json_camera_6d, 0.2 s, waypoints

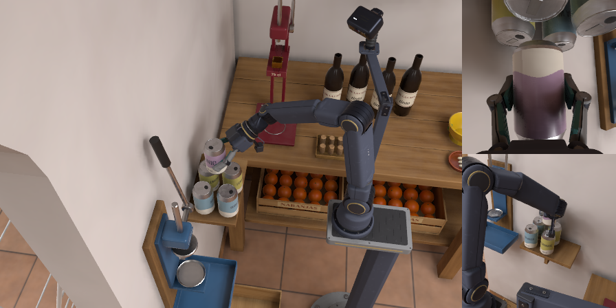R -54 16 1512, -74 59 32, 32 73 -61, 63. Camera 1374, -4 -63 -78
{"arm": {"position": [-0.054, 0.016, 1.512], "rotation": [0.593, 0.344, 0.728, 0.322, 0.728, -0.605], "gripper": 0.063}}

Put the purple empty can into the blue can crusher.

{"arm": {"position": [-0.062, 0.127, 1.434], "rotation": [0.631, 0.483, 0.607, 0.011, 0.777, -0.630], "gripper": 0.058}}
